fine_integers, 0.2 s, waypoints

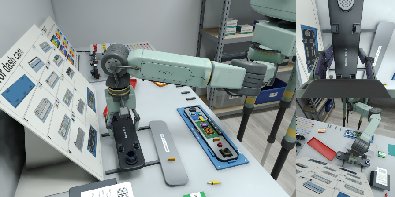R 836 128 65, -2 -8 -100, -100 2 1, 69. Base. Camera 887 676 507, -21 -83 -52, -97 25 -2
83633,12756,6467,21510,-21921,749,6929,0,0,0

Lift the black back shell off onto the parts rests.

86908,12669,4266,21623,-22001,790,6060,4,12,3
